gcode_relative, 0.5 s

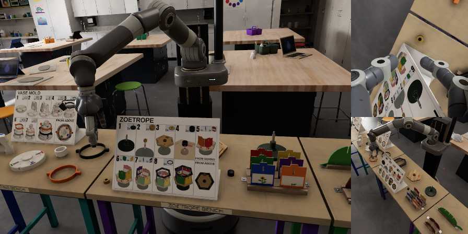R 652 -412 219, 13 -1 -99, -97 -23 -13, 35, tips 0 -30 175, 30 125 157, 0 28 178, -30 125 157. Base. Camera 1516 -49 673, -91 -5 -40, -2 100 -7

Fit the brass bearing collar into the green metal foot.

G91 G1 X-12.6 Y4.2 Z-125.9 A6.9 B7.0 C-2.0 S35.0
